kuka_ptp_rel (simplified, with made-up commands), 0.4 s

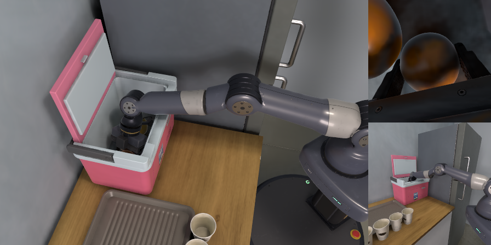R joints 41 84 17 28 73 107, 667 -387 55, 39 26 -88, -44 90 7, 72. Torso joints 579. Camera 809 231 1090, -31 -51 -80, -85 52 -1

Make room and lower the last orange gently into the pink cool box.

PTP_REL {A1 0.06, A2 -0.16, A3 0.73, A4 0.44, A5 -0.68, A6 -0.52}
GRIP(86.8)
